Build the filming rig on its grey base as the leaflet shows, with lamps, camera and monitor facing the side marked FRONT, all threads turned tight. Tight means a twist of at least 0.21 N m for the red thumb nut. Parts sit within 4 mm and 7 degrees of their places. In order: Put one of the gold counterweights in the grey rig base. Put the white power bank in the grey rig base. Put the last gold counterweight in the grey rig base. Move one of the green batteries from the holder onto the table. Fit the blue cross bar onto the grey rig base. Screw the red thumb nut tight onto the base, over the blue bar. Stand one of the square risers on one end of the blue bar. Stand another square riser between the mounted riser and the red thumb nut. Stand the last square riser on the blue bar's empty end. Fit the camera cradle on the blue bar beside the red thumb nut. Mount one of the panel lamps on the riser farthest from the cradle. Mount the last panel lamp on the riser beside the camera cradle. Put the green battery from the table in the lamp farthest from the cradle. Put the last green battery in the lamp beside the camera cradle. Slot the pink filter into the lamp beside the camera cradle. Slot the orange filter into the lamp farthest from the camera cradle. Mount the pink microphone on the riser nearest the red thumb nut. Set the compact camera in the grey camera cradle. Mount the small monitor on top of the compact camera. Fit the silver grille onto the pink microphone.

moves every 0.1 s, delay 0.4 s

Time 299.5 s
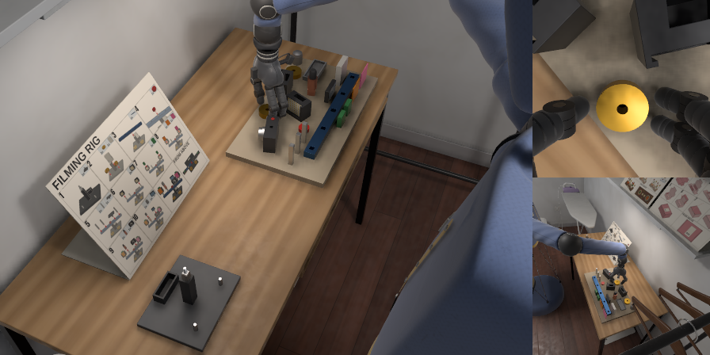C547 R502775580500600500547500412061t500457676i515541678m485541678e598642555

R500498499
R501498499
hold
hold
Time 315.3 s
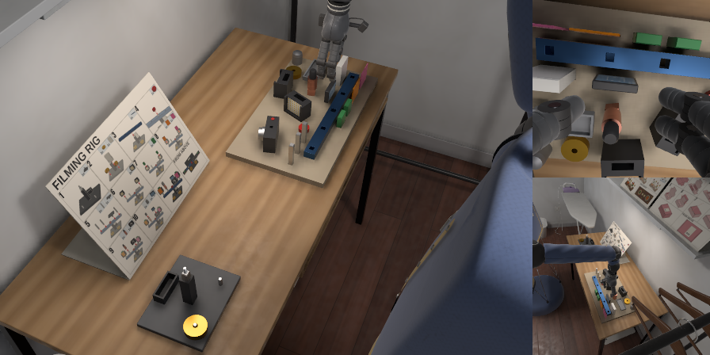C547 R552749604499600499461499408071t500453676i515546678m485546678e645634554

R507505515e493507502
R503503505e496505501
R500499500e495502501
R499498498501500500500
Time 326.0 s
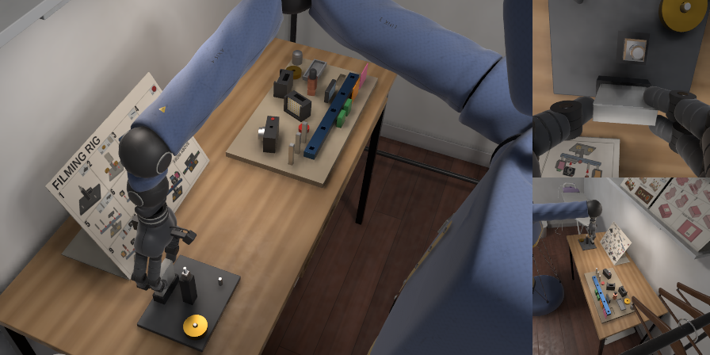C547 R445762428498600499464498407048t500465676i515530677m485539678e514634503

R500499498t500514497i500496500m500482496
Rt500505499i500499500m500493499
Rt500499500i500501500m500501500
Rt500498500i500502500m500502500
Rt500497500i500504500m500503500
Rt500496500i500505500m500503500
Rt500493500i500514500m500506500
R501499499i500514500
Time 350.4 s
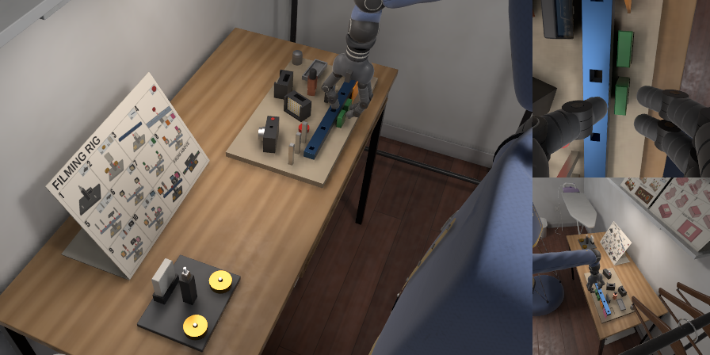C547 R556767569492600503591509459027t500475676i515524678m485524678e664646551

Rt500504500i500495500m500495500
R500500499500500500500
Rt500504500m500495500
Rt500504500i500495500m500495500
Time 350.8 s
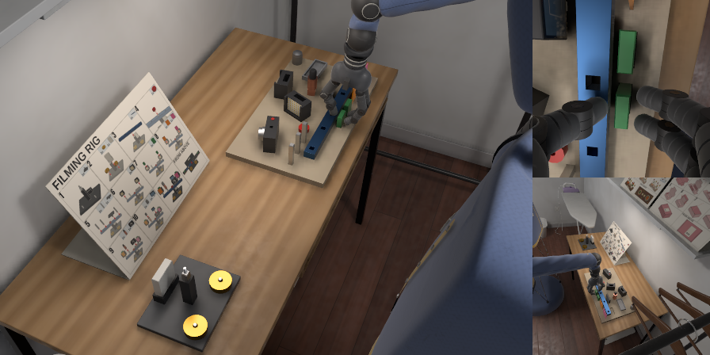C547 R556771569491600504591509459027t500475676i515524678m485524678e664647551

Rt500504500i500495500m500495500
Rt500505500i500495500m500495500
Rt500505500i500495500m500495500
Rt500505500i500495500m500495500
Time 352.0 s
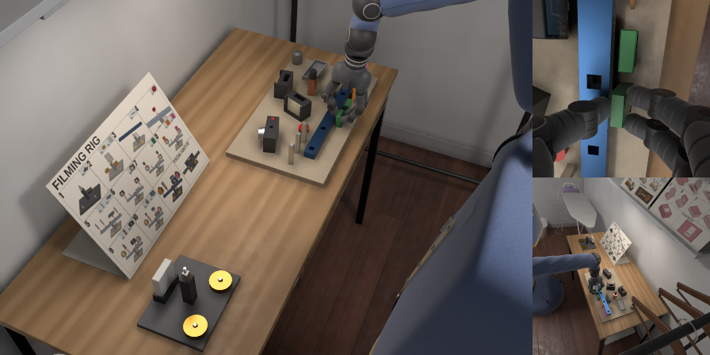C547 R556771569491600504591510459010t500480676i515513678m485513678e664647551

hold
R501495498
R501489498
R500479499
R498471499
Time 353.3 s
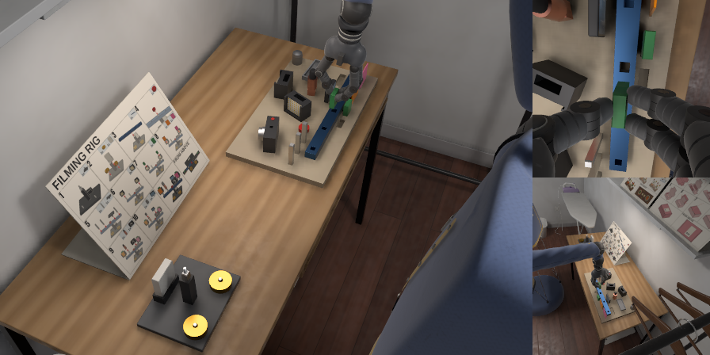C547 R545749571491600503591510459009t500482676i515513678m485513678e654638553

R449499510
R450500509
R450503510
R450506510e447504497
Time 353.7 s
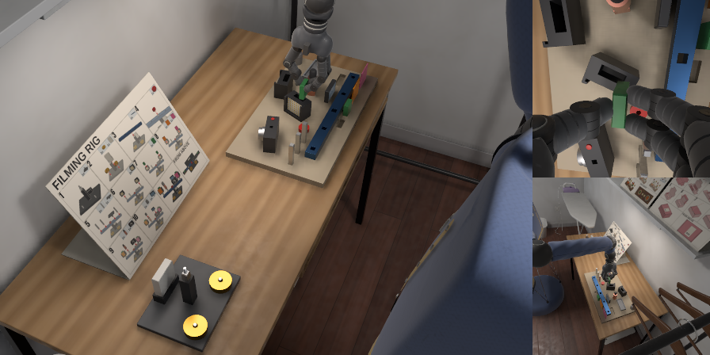C547 R523748577492600503591508459009t500482676i515513678m485513678e630634556

R453515509e447507495
R459523508502500501500e452516495
R471533505e463524496
R482537503e473525497
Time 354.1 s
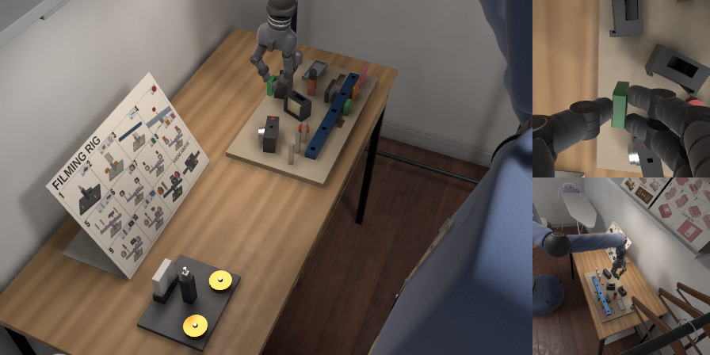C547 R497750582492600502591508459008t500482676i515513678m485513678e606635555

R493531501
R498518500
R501507498
hold
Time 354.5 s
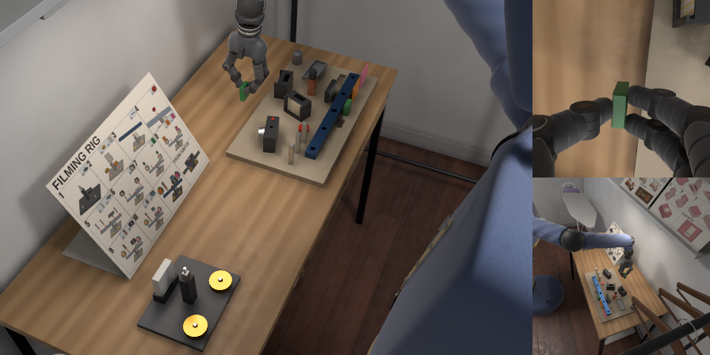C547 R483764585492600503591508459008t500482676i515513678m485513678e589642553

R500498499
hold
hold
R501501498
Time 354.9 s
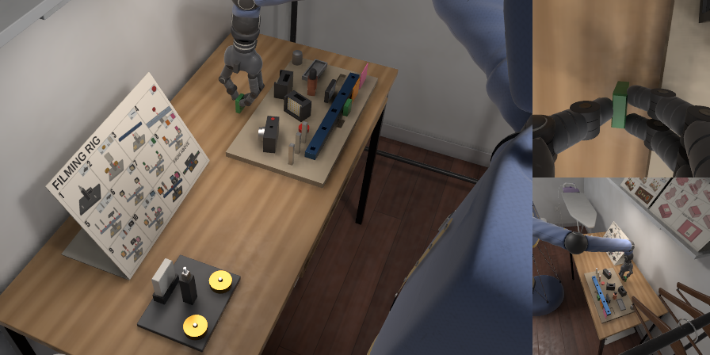C547 R483770585491600504591509459008t500482676i515513678m485513678e589645553

R503503497500500499500
R503503497
R501503498
R500503499
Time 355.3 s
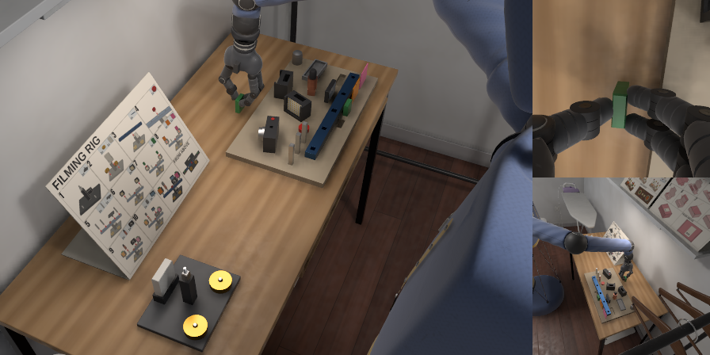C547 R482770585491600504591510459008t500482676i515513678m485513678e589645553

R500503499
R500503498
R500498499
R501498499
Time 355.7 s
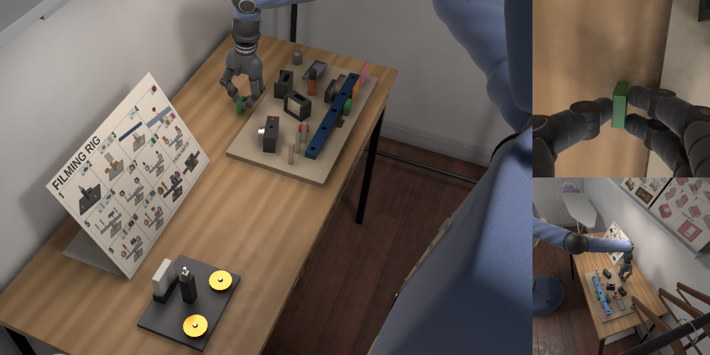C547 R483772585492600504591509459008t500482676i515513678m485513678e588646553

hold
hold
R500498498
hold
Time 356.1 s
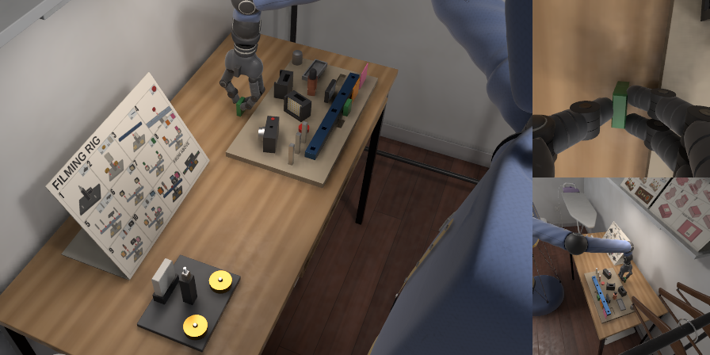C547 R483772585492600504591509459008t500482676i515513678m485513678e588647553

Rt500512496i500488495m500489495
Rt500504499i500496499m500496499
Rt500499500i500501500m500501500
Rt500498500i500502500m500502500
Rt500497500i500503500m500503500
Rt500497500i500504500m500504500
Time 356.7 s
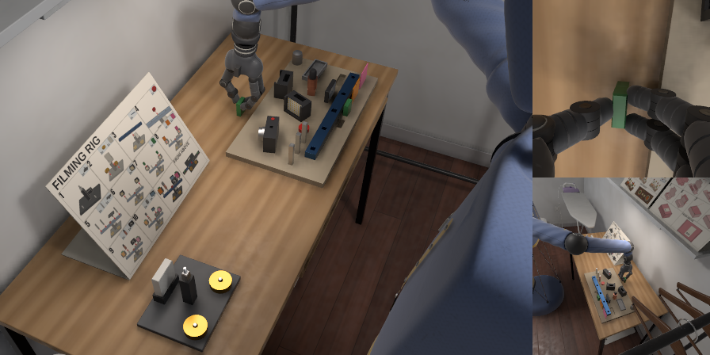C547 R483773585492600504591509459009t500482676i515513678m485514678e588646553

hold
Ri500505500m500505500
hold
hold
Rt500499500
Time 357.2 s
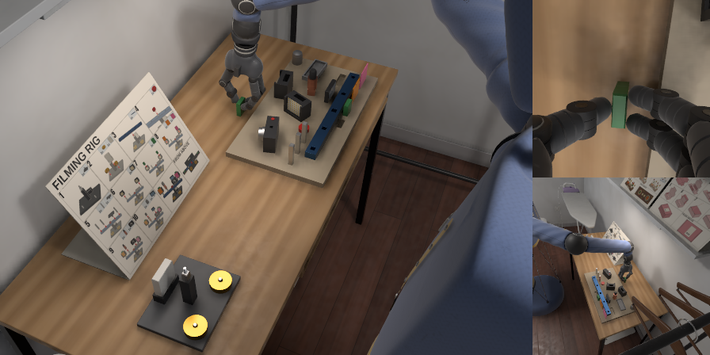C547 R483773585492600504591509459017t500478676i515518678m485518678e588646553

hold
hold
hold
hold
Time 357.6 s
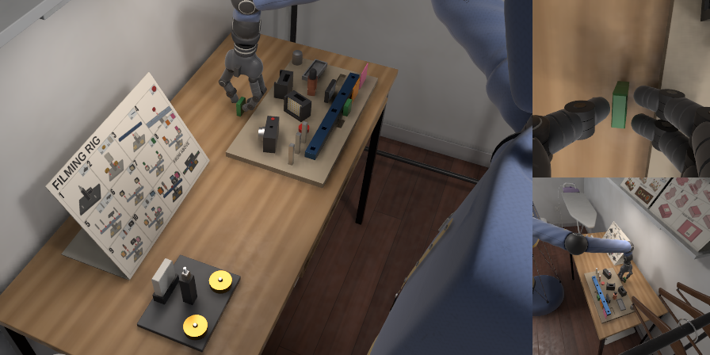C547 R483773585492600504591509459023t500476676i515522678m485522678e588646553

R501498498
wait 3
R500491499
R501483498t500496501i500505500m500505500
R508473497t500493501i500507500m500507500
R517467496500500499500t500494500
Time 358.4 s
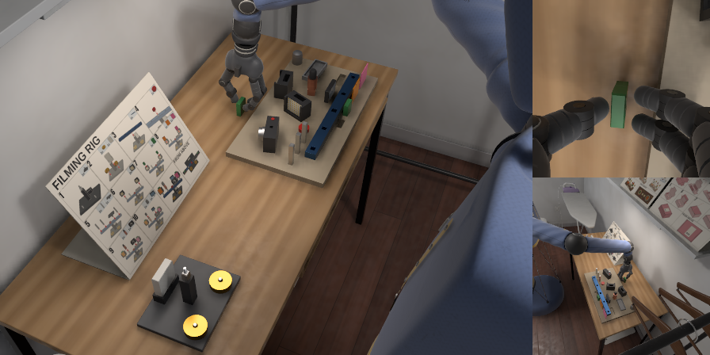C547 R483772585492600504591509459023t500476676i515522678m485522678e588646553

R530471495
R541480492499500498500
R549489491e539494505
R548493491498500498500
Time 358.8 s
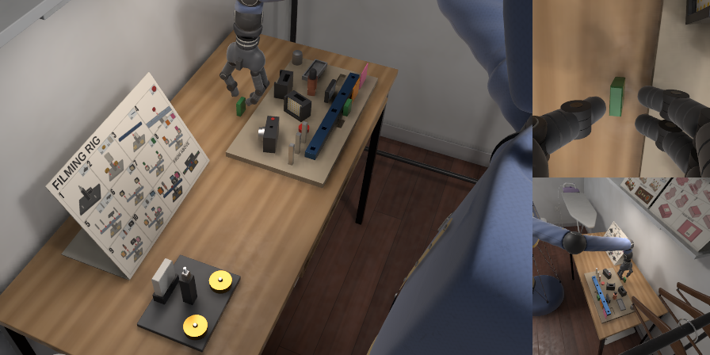C547 R487762584492600504591509459034t500471677i515527678m485527678e594641554

R549496491498500497500
R549496491
R549497490499500498500
R550498490498500497500e539502499
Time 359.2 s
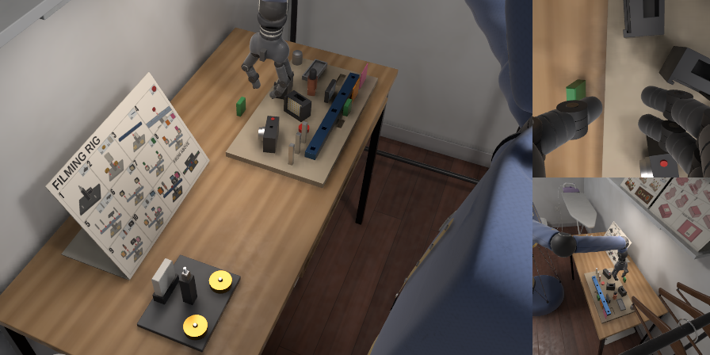C547 R507757581494600503591507459036t500470676i515529678m485529678e613637556

R549500491498500497500e538501497
R547503491
R543511492499500498500
R535517493499500498500
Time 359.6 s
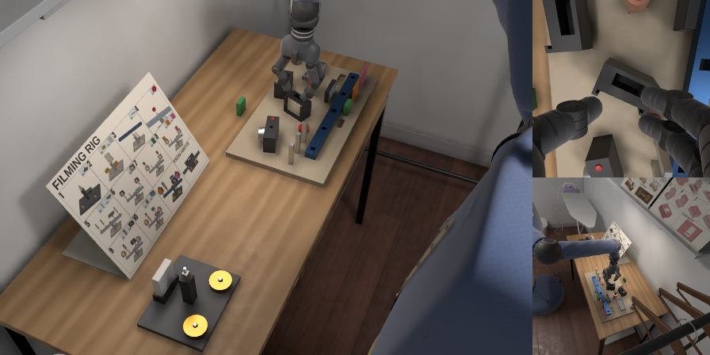C547 R528756577497600502591503459036t500470676i515529678m485529678e633638556

R521519495
R508514497
R502506498
hold
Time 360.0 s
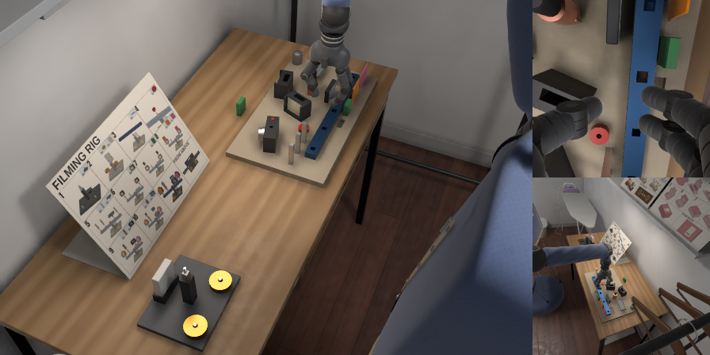C547 R548762574499600500591501459036t500470676i515529678m485529678e649641554

R500498499
hold
hold
hold
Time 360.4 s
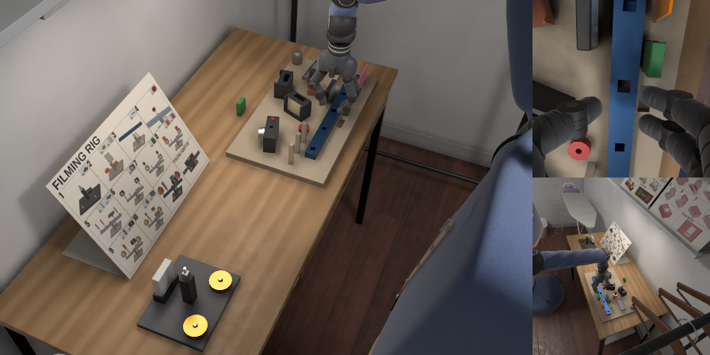C547 R549765574500600500591500459036t500470676i515529678m485529678e650643554

hold
R499498498
hold
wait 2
R501503499
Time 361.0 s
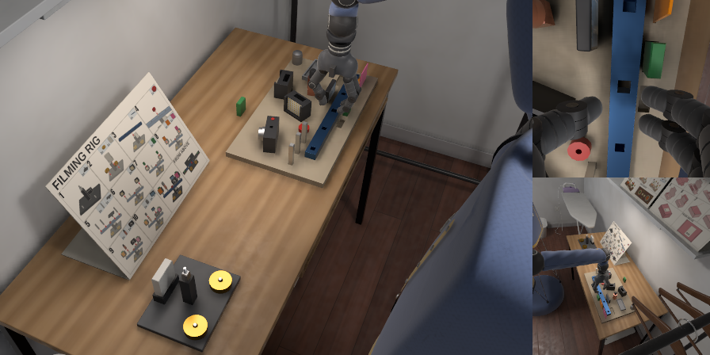C547 R549765574500600500591500459036t500470676i515529678m485529678e650643554

R502508498
R502515498e496505501
R501519498e493507502
R500516498500499500500e494508502
R501511498e497505501
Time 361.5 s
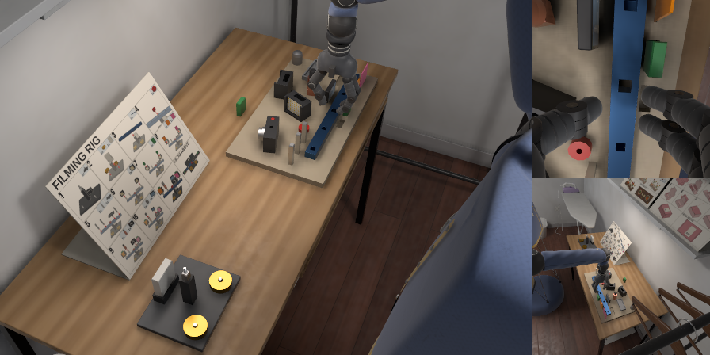C547 R549768574500600500591500459036t500470676i515529678m485529678e649644555

R501505499
hold
hold
Rt500504500i500495500m500495500
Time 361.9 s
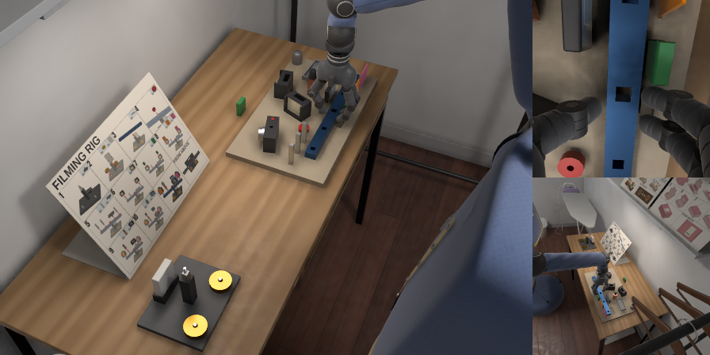C547 R549775574500600500592500460036t500470676i515529678m485529678e647646555

Rt500510500i500494500
Rm500495500
Rt500499500i500499500m500499500
Rt500508496i500491497m500491497
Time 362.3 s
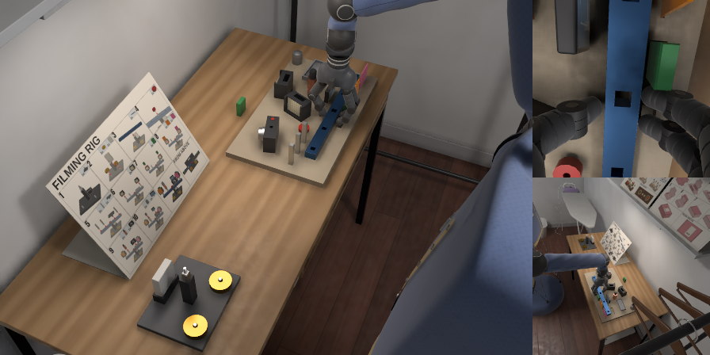C547 R550776574500600500592500460036t500470676i515529678m485529678e647646555

Rt500518492i500483494m500484494
Rt500526489i500478492m500479492
hold
hold
